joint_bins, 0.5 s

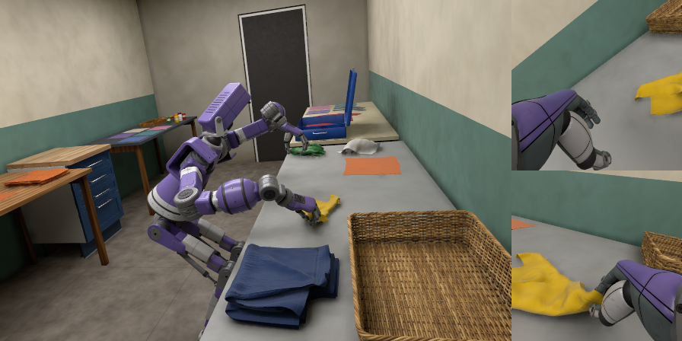R joints 79 74 -33 89 -83 56 -172, 583 -373 44, 6 42 -90, 99 6 9, 0, tips 16 43 122, 21 58 125, 4 58 124, -13 55 121. L joints 141 31 -73 115 73 -102 78, 508 45 194, 1 0 -100, -100 0 -1, 49, tips 15 -14 124, 21 -79 125, 4 -79 125, -12 -79 122. Torso joints 252. Base. Camera 711 -1601 608, -23 93 -28, 97 21 -12

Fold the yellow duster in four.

95 107 183 127 104 153 127 0 128 128 128 128 128 128 128 128 128 128 128 128 128 127 128 129 128 128 129 131 128 128 128 128 128 128 128 128 128 128 128 128 128 128 128 128
